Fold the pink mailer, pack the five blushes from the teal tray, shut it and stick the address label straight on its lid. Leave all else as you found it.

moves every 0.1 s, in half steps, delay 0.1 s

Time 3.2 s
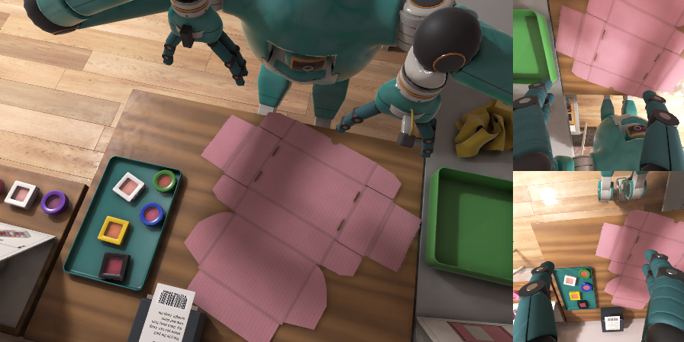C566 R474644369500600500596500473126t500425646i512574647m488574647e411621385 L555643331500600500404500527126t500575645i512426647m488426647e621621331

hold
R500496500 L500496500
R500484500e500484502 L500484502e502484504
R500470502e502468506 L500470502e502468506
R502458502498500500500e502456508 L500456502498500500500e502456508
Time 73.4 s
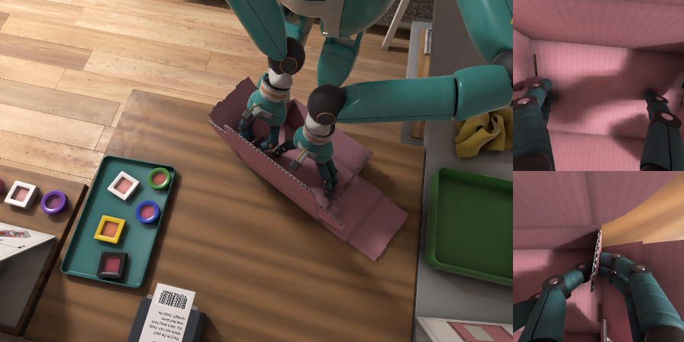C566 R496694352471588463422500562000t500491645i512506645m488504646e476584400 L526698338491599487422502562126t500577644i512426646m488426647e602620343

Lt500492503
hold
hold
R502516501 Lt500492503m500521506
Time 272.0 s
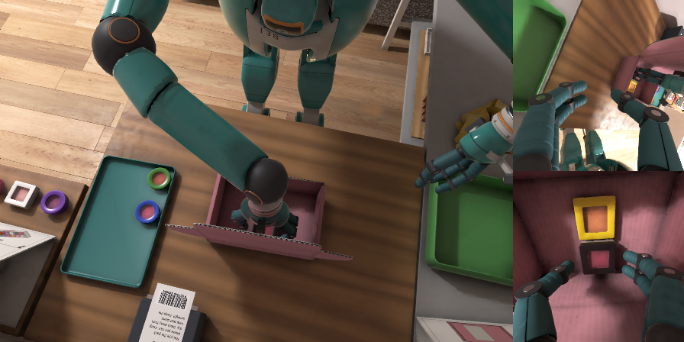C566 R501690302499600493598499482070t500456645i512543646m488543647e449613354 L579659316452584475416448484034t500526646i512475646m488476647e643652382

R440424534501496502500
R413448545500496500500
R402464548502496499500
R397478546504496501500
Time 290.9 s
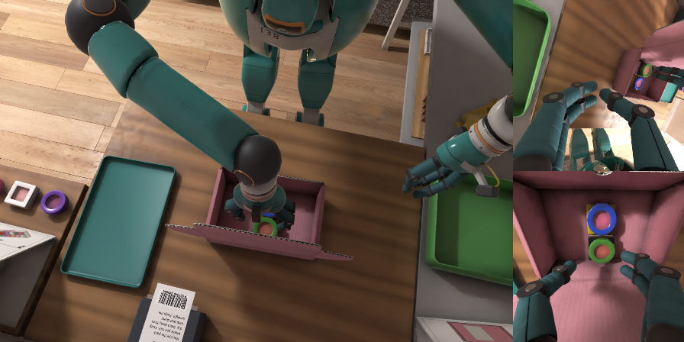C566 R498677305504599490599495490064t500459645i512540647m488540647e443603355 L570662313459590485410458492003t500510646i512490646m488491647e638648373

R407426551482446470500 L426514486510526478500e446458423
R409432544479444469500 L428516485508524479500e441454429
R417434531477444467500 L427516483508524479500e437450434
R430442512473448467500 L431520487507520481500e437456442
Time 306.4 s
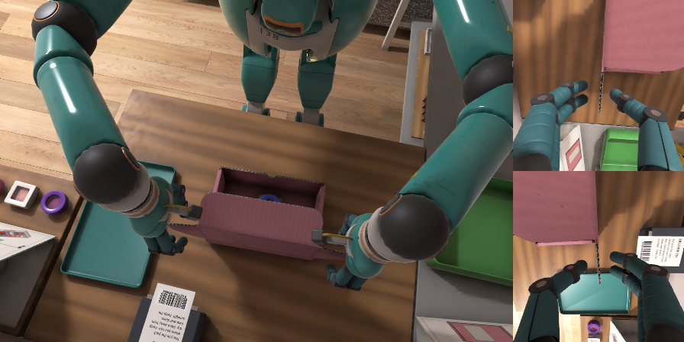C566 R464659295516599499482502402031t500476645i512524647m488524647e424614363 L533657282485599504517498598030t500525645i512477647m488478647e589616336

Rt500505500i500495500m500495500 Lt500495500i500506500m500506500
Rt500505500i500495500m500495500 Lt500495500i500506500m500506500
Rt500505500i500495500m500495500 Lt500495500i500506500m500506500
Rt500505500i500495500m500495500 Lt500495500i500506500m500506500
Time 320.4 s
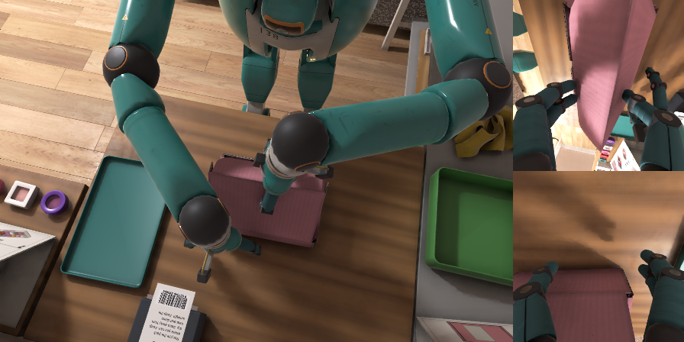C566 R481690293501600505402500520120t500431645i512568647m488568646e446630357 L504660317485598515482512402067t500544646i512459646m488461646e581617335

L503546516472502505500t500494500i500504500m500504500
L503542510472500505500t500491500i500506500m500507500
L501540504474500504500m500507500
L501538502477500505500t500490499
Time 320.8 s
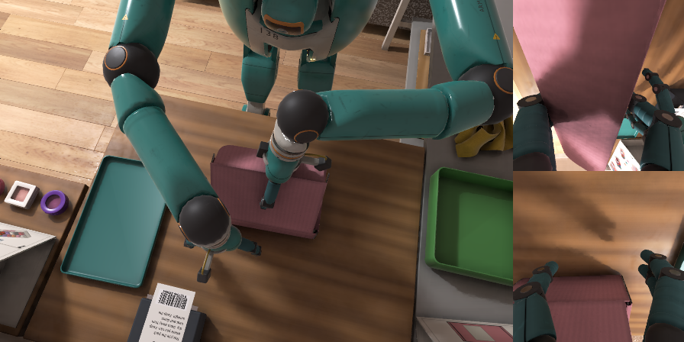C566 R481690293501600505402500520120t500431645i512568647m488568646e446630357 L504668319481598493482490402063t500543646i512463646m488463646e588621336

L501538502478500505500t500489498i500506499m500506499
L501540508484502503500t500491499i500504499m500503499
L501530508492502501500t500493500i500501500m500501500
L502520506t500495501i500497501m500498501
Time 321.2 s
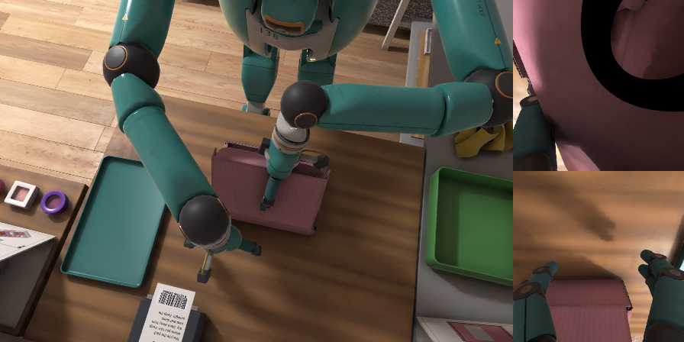C566 R481690293501600505402500520120t500431645i512568647m488568646e446630357 L504675320478595479482474405056t500540645i512467646m488468646e592624337

Lt500497501i500496501m500497501
Lt500498500
R498494501t500503500i500497500m500496500 Lt500498500m500498500
R485462513505504484500t500512500i500489500m500487500 Lm500498500
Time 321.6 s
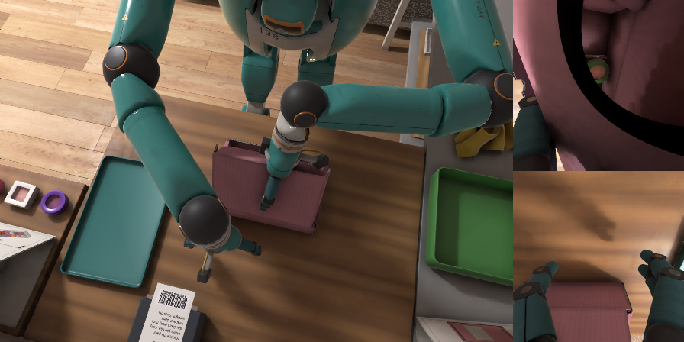C566 R481690293501600505402500520119t500431645i512568647m488567646e446630357 L504675320478595478482474405060t500541646i512463647m488466647e592625337

R469426529512510465500i500489500m500487500 Lt500498500
R463410543517514455500t500509500i500489500m500487500 Li500499500
R470414552518514452500t500505500i500489500m500487501
R484428560521514453500t500504500i500489500m500487501e432520537
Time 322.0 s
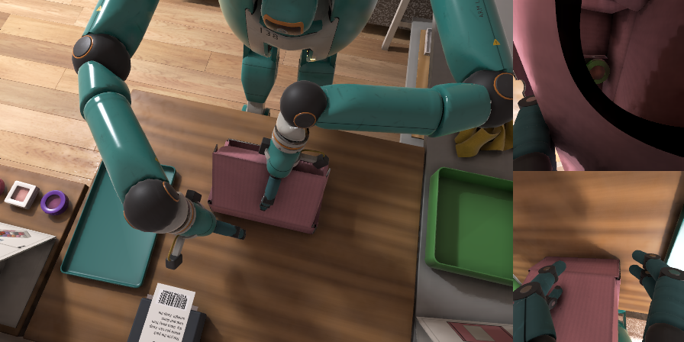C566 R476675301527596513407522528093t500444646i512555647m488552646e433628360 L504675320478595478482474405062t500542646i512462647m488464646e592625337

R492440566525516454500t500506500i500489500m500488500e443532539
R497446570528516455500t500508500i500489500m500490500 Lt500498500
R500450571526514456500t500509500i500490500m500495500
R507466567523512461500t500509500i500495500m500497500
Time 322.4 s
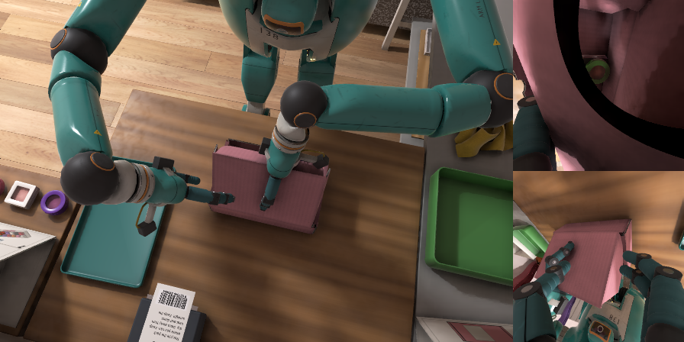C566 R475662315558579522422544544071t500451646i512541647m488538647e419634369 L504675320478595478482474405062t500542646i512462647m488464646e592625337

R515482558519510467500t500509500i500496500
R520506542512506479500t500498500m500498500 Lm500499500
R522524524t500506499i500492499m500492499
R518522511t500501500i500499500m500499500
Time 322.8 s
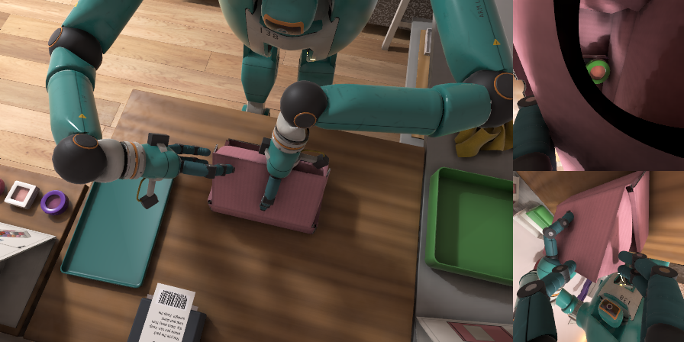C566 R479660326573563526435553554062t500457646i512536647m488536647e412642378 L504675320478595478482474405063t500542646i512462647m488464646e592625337

Rt500510499i500495499m500495499
Rt500503500i500503500m500504500
hold
Rm500504500
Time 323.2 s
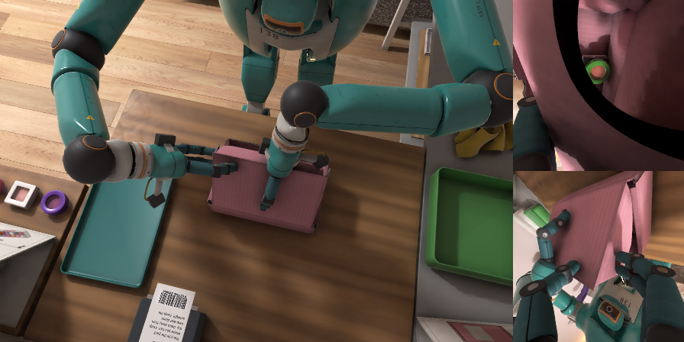C566 R481662327573563526435553554054t500463645i512533646m488534646e412644379 L504675320478595478482474405063t500542646i512462647m488463646e592625337

R500502500m500503500
Rm500501500
Rm500499500
hold
R499502498
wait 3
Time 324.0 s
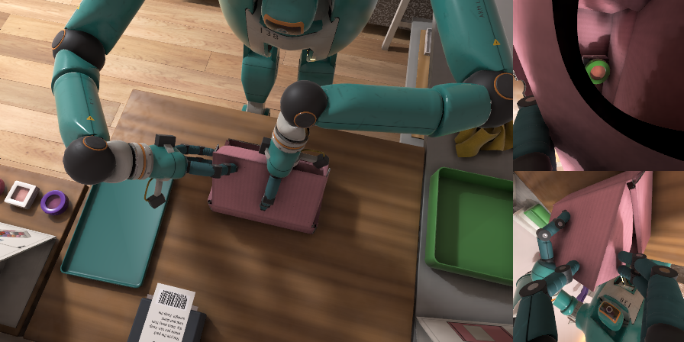C566 R480662327573563526435553554056t500463645i512536646m488536646e412644379 L504675320478595478482474405063t500542646i512462647m488463646e592625337

L500500500500500500500
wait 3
L500500500
R500502500
hold
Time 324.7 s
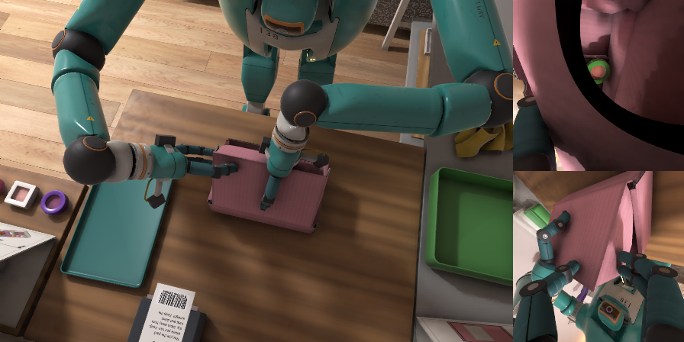C566 R481662327573563526435553554056t500463645i512536646m488536646e412644379 L504675320478595478482474405063t500543646i512462647m488463646e592625337

hold
Lt500498500
Lt500499500
Lt500501500i500499500m500499500
Lt500502500i500498500m500498500
Lt500504500i500496500m500496500
Lt500505500i500495500m500495500
Lt500511500i500485500m500483500
Lt500512500i500480499m500478499
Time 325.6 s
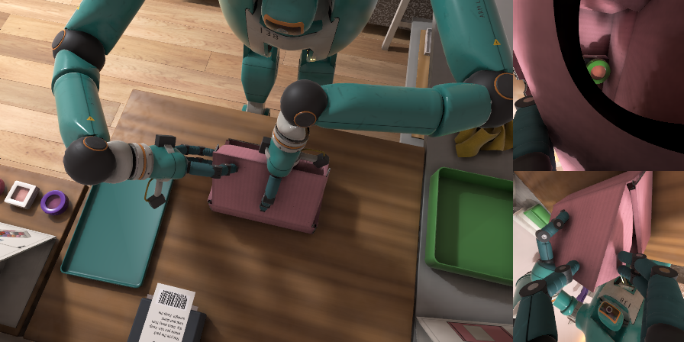C566 R481662327573563526435553554056t500463645i512536646m488536646e412644379 L504675320478595478482474405071t500547646i512458647m488460646e592625337

Li500482499m500484500
Lt500504500i500488499m500495500
Li500494499m500501500
Rt500499500 Li500498500m500503500
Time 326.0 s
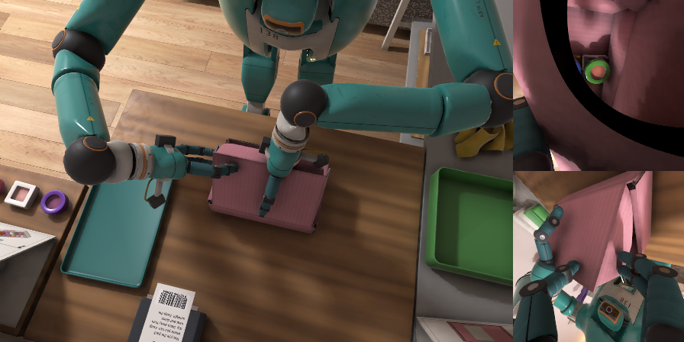C566 R481662327573563526435553554056t500463645i512536646m488536646e412644379 L504675320478595478482474405102t500558646i512437646m488440647e592625337

L500498500i500502500
L501484504i500504500
L503468510i500505500
Rt500501500 L502456512502500499500i500505501
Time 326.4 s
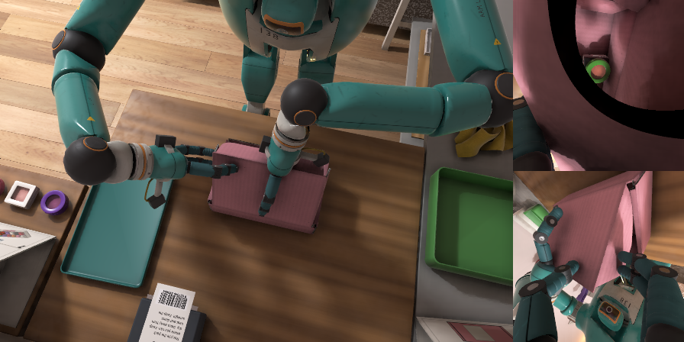C566 R480662327573563526435553554057t500462645i512536646m488536646e412644379 L505674321478595478482474405102t500558646i512436646m488443646e592625337

L502448514506500500500i500505501
L505436517513504500500
L509426520519508500500i500504501
L513416515521512502500
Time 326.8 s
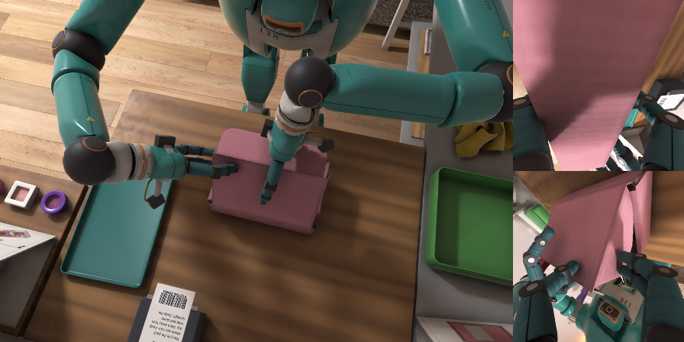C566 R480662326573563526435553555057t500462645i512536646m488536646e412644379 L505663324478596482481478404099t500558646i512442646m488443646e593619337

Rt500502500 L521416506522520503500i500501500
Rm500500501 L534422489518534511500
L546436473516548518500i500499500
L552464465512556524500
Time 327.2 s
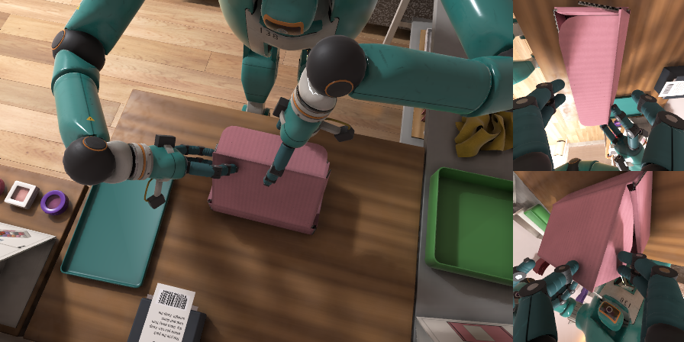C566 R480662327573563526435553554057t500462645i512536646m488536646e412644379 L510645326473596501466491406098t500558646i512444647m488443646e597612337

Rm500499500 L550492461509558527500
L550508459505556528500
L548514459505556528500
Rt500502500m500499500 L547518462503556528500
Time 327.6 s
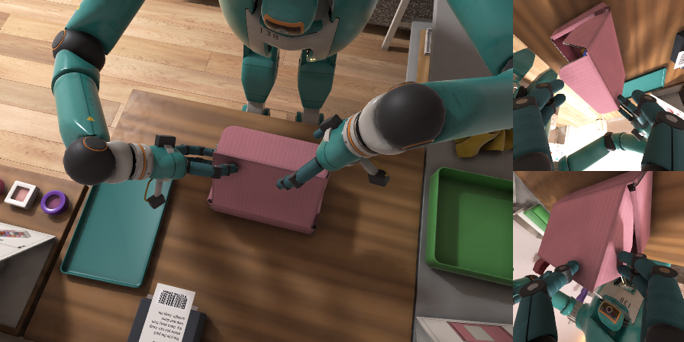C566 R480662327573563526435553554056t500463645i512536646m488536647e412644379 L520640318460589521433487427098t500558646i512443647m488443646e605617339

L541520466503556528500
L532532475502554533500
L519546486501552537500
L506562498501546542500
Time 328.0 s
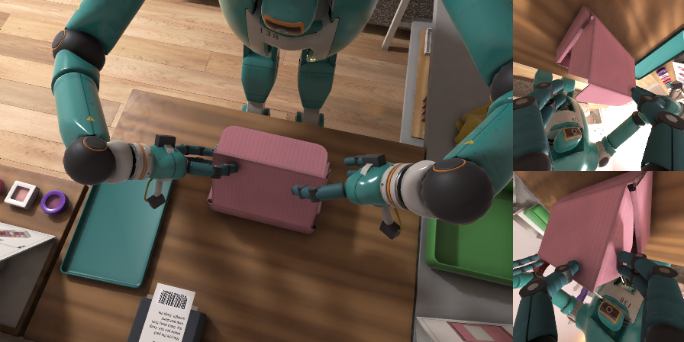C566 R480662327573563526435553554056t500463645i512536646m488536647e412644379 L529645311453578542414471459098t500558646i512443647m488443646e604623340

Rm500498499 L496566508500540544500
L496548508501524529500
L497516503
L498500501498502501500
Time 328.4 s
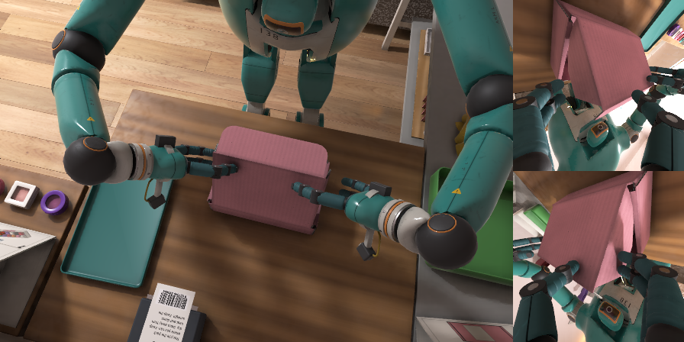C566 R480662327573563526435553554056t500463646i512536646m488536646e412644379 L529657312447563556417447482098t500558646i512443647m488443646e601634341

Rm500499500
hold
hold
L498504501t500492500i500508500m500509500
L496506499500502500500t500488500i500512500m500512500
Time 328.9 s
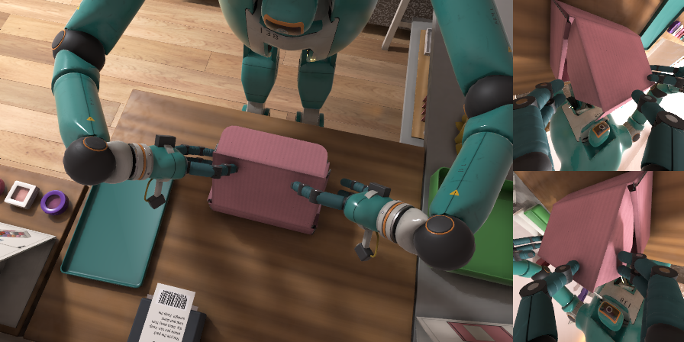C566 R480662327573563526435553554056t500463646i512536646m488536646e412644379 L529657312447564556417446484098t500558646i512443647m488443646e600634341

L494508500i500512500m500512500
L494506500502502499500t500494499i500512500m500512500
Rm500499501 L494508502502502499500t500496500i500511500m500510500
R503500501 L494508502t500496500i500505500m500505500
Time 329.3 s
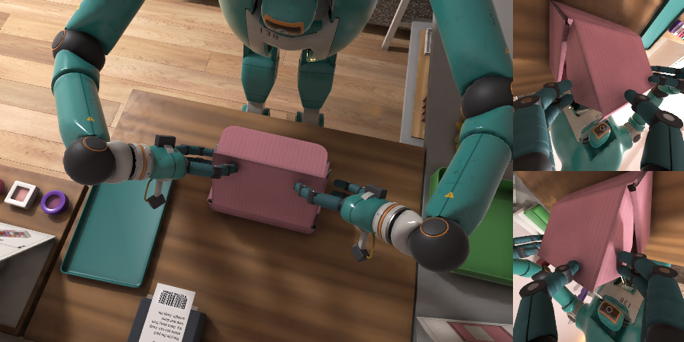C566 R480662327573563526435553554056t500463646i512536646m488536646e412644379 L528658312448563557417447484073t500547646i512456647m488457646e599634341

R506500500 L490506503t500493500i500504500m500504500
R512500498 L487502504t500497500i500501500m500501500
R516502497498502501500 L485500505t500496499i500507499m500507499
R516502497 L485500505i500507499
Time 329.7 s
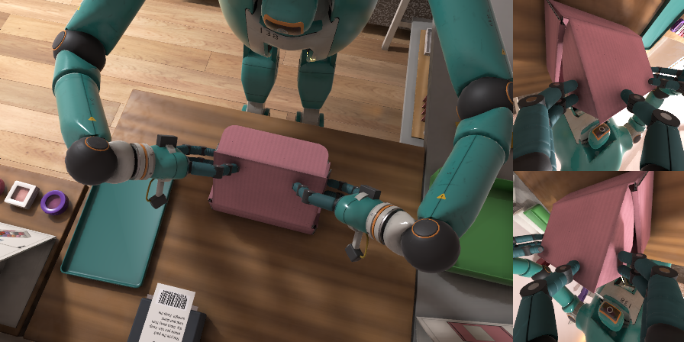C566 R481662327573563526435553554055t500464645i512536646m488537647e413644379 L526659313449563558417447485062t500541646i512462647m488462647e598635341

R510500499 Lt500497499i500508499m500509499
Rm500498499 L494500502t500497500i500508500m500507500
Rt500499500 Lt500499501i500500501m500498501
Lt500499501m500496501
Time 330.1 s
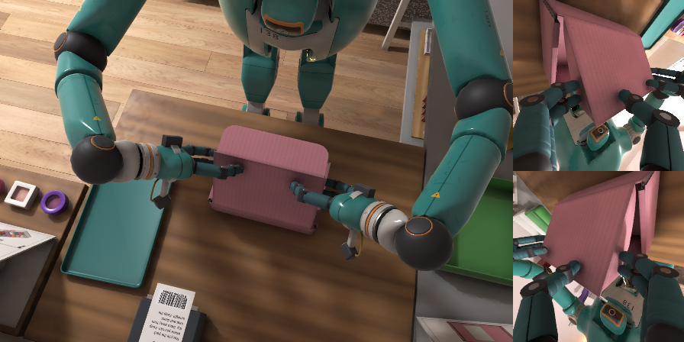C566 R483662326573564525435553555055t500464645i512537646m488536647e413645378 L524659313449564558417447485054t500538645i512465646m488467646e597635340

R503502503498500501500i500498500 L499500503498502501500i500498500m500495501
R506510511486500502500 L502508512487502504500m500497500
R507516521475500506500i500497500 L505516523475500508500
R506520525469502508500t500499500 L507520529470498510500i500502500
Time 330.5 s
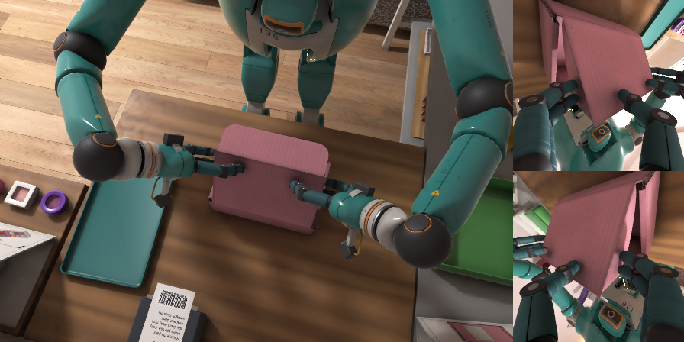C566 R484663327572565522435555552056t500464645i512537646m488536646e412645380 L524660314449565556417446488058t500537646i512462647m488463647e599635341

R508520525469502508500 L506520525470500510500
R507522523469500508500i500497500m500499500 L505522523469500508500i500503500m500501500
R507522521469500508500 L505522523469500508500m500502500
R507524521469500508500 L505522522470500510500
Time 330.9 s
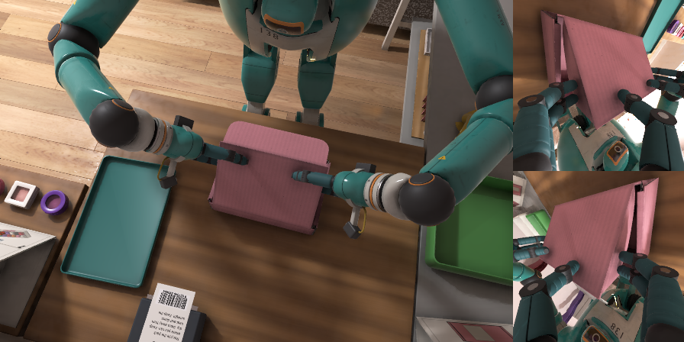C566 R485667332568573506431561539056t500463645i512536646m488535646e406648388 L526665319444573539420439501058t500537646i512462647m488462647e611640347

R507526521469500508500 L505524522470500510500i500503500
R506526519469500508500 L504526520470500510500
R505524515473500507500m500501500 L503524516473502509500
R503516510483500506500t500501500 L501514510483502506500i500503500
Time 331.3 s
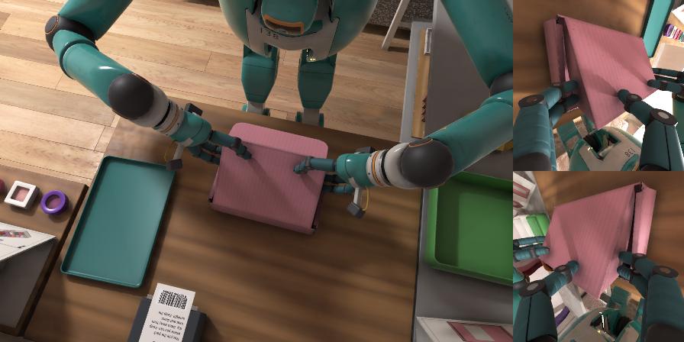C566 R486673336563577488427564525056t500462645i512536646m488535646e402651396 L527670323440577521424436515057t500537646i512463647m488463647e621644354

hold
L498502501i500504500
hold
R502502499501500502500 L498500501501500497500t500504500i500500499m500497500
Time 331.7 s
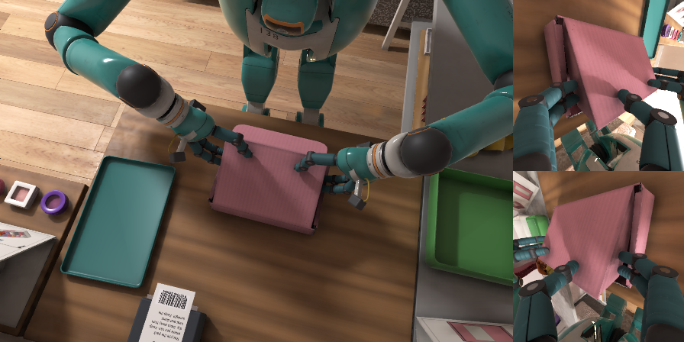C566 R486674337561577482426564520057t500462645i512536646m488536646e401652399 L527672325438577516426436521057t500537646i512463647m488463647e624645357

R503496501505498515500i500497500 L500494500497500484500
R501490502510498530500 L499486498492500469500i500499500
R500486500511500541500t500502500 L501482497490500461500
R498488501510502539500i500497500 L500480500489498459500
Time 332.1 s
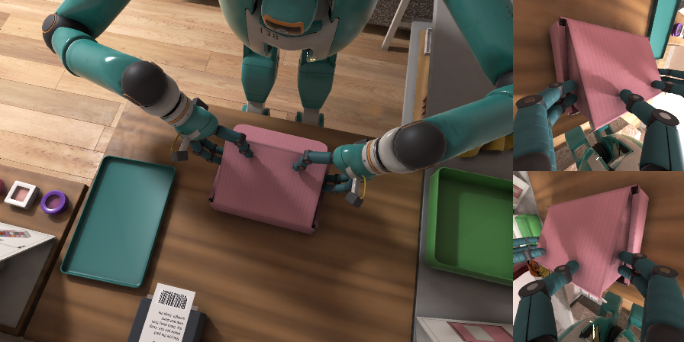C566 R486673337553584485419555521057t500462645i512536647m488537646e402648393 L527670325447584513419446522062t500540646i512462646m488460647e621641353

R498494501506500525500i500501500 L498456501492496461500i500499500
R498498501 L492432502495488466500
Ri500502500 L480440511503468476500
Rt500503500 L471464520508446487500
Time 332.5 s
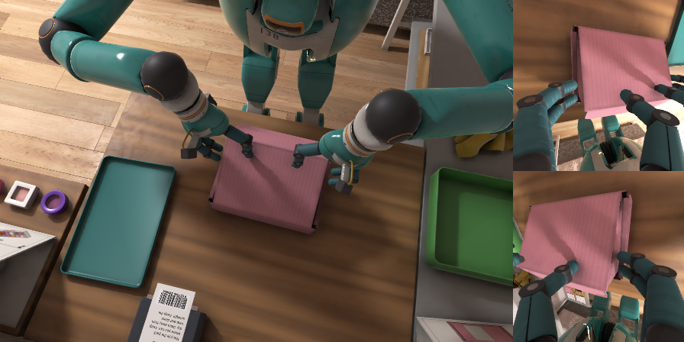C566 R485672337536593489410538524056t500462645i512535647m488536646e406642384 L528662325472596506406471521063t500541646i512461646m488460647e612629344

L466482524512436492500
L464488524513434494500e462502487
L466494524513434496500
L469500522512432498500
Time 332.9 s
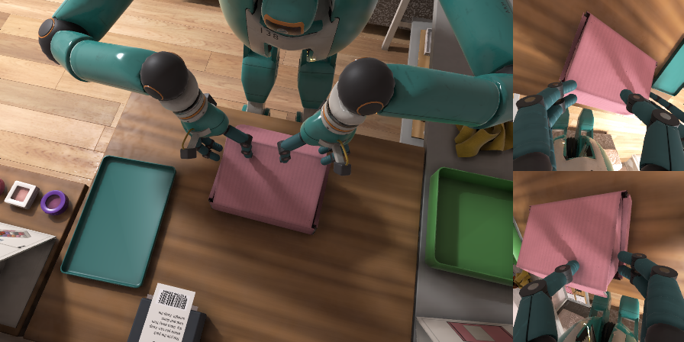C566 R485672337536593489410538524056t500463645i512535647m488536646e406642384 L521656329478598503405479477063t500541646i512461646m488460647e603626340

L473508521512432498500
L475516521514432498500
L478522517514432498500
L481526519513434500500
